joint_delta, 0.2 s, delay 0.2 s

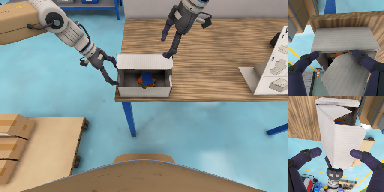R joints 114 14 -98 75 -71 24 -24, 482 -68 248, 12 35 -93, -99 -1 -13, 56, tips 0 -37 136, 0 36 135. L joints 92 25 -100 71 -58 24 -38, 485 123 97, 0 -51 -86, 100 -1 0, 70, tips 0 43 145, 0 -44 145. Torso joints 483. Base. Head 0 57. Camera 92 1 538, 54 0 -84, 0 -100 0

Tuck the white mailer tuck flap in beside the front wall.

R491372497406515490536500t500500500i500500500 L494497497497504495499501t500502500i500501501 B500500500
